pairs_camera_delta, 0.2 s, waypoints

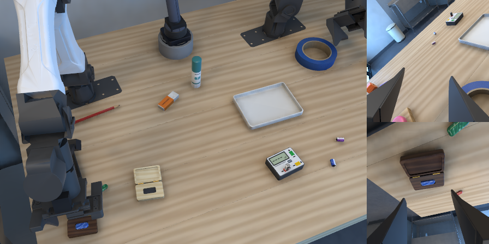R -213 188 796, 10 88 46, 97 -18 14, 75. L 428 -217 1025, -12 94 -30, -72 13 68, 75. Camera 794, 0 -61 -79

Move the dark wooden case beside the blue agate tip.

R: position x=+2 y=+6 z=+13 rotation rx=+0.6 ry=+0.4 rz=+0.5
